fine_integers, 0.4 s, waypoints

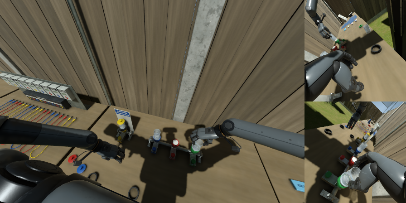R 474 -166 180, 0 0 -100, 0 100 0, 40, tips 16 19 123, 26 75 124, 6 76 125, -15 71 121. L 260 293 126, 0 0 -100, -22 98 0, 57, tips 16 -10 124, 27 -83 125, 6 -83 125, -16 -84 121. Base. Camera 130 23 777, 70 21 -68, 29 -96 0
47362,-16633,18032,0,31402,45,3964,1635,1932,12323,2612,7522,12446,560,7572,12450,-1470,7054,12056,25967,29304,12619,-3458,31205,69,5690,1621,-980,12364,2686,-8311,12484,560,-8329,12462,-1587,-8367,12130,0,0,0

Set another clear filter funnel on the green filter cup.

47370,-16633,17810,13,31335,73,2473,1788,2900,12145,2523,6831,12331,560,7305,12401,-1487,7046,12059,25899,29335,12665,-3445,31212,70,5731,1628,-956,12363,2721,-8327,12485,560,-8346,12465,-1580,-8386,12131,-3,0,3
